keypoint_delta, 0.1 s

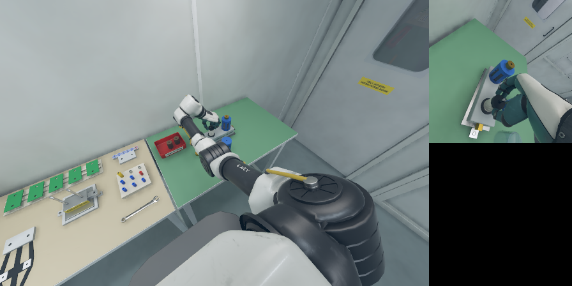R -21 586 608, 0 100 0, 92 0 40, 29, tips 15 25 124, 24 70 125, 6 69 125, -9 42 56, -22 42 51. Base. Head -34 50. Camera 701, 0 77 64, 100 0 0

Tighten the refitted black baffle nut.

R500499499505501482495500520t500497500i500503500m500502500r500500500l500500500 B500500500
